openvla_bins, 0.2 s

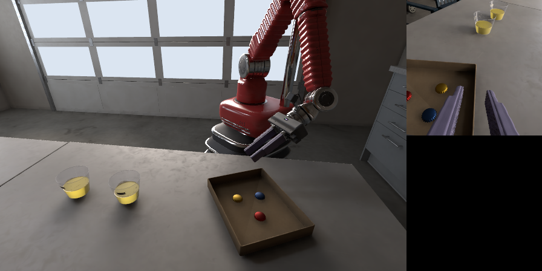R 158 60 673, -78 63 6, -24 -38 89, 37. Camera 1180, -1 -89 -45

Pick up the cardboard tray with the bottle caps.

121 141 131 138 128 115 72
